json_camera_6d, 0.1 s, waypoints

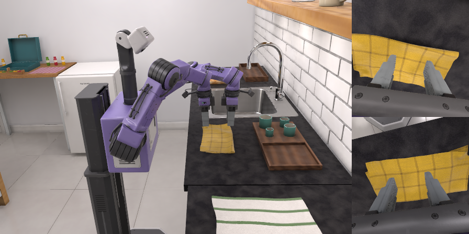R 140 18 1455, 10 92 37, 9 -38 92, 54. L 252 17 1445, 1 92 39, -9 39 -92, 54. Base. Camera 680, -5 -92 -38
{"right": {"position": [0.140, 0.018, 1.455], "rotation": [-0.990, 0.058, 0.125, 0.094, -0.384, 0.919], "gripper": 0.054}, "left": {"position": [0.252, 0.017, 1.445], "rotation": [0.996, 0.026, -0.087, -0.090, 0.387, -0.917], "gripper": 0.054}, "base": [0.000, 0.000, 0.000]}

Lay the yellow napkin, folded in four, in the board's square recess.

{"right": {"position": [0.142, 0.087, 1.499], "rotation": [-0.991, 0.064, 0.118, 0.084, -0.383, 0.920], "gripper": 0.054}, "left": {"position": [0.254, 0.084, 1.486], "rotation": [0.996, 0.027, -0.086, -0.090, 0.387, -0.918], "gripper": 0.054}, "base": [0.000, 0.000, 0.001]}
